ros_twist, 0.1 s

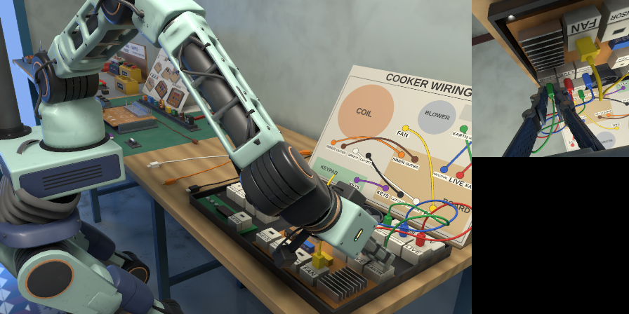R 312 -611 863, 75 -2 -66, 3 100 0, 13. Base. Camera -195 -942 1257, 53 76 -38, 82 -58 0

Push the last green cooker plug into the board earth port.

twist: {linear: {x: -0.004, y: -0.002, z: -0.001}, angular: {x: 0.00, y: 0.00, z: 0.00}}
gripper: {position: 0.025}
cmd_vel: {linear: {x: 0.000, y: 0.000}, angular: {z: 0.00}}
